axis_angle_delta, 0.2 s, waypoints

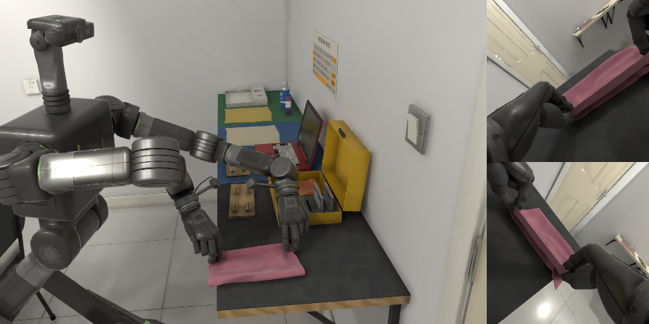R 415 -73 24, 12 -13 -99, 66 -73 17, 0, tips 16 44 124, 24 54 126, 5 46 125, -10 43 56, -22 42 51. L 613 -11 26, 7 -30 -95, -21 93 -31, 0, tips 13 -39 125, 23 -47 125, 2 -49 126, -10 -43 56, -22 -42 51. Base. Camera 666 -950 713, -16 90 -41, 99 15 -5

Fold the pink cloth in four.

right position: 0.1 -0.4 0.0; rotation: 0.21 0.72 0.66 0.1; thumb: 0.1 1.7 -0.7; index: -0.3 -1.1 -0.4; middle: 0.0 -0.7 -0.4; ring: 0.0 0.0 0.0; little: 0.1 -0.1 0.1
left position: 0.2 -0.3 0.0; rotation: 0.96 0.15 -0.24 0.1; thumb: 0.4 -2.1 -0.7; index: -0.2 0.7 -0.3; middle: 0.3 1.1 -0.5; ring: 0.0 0.0 0.1; little: 0.1 0.1 0.1
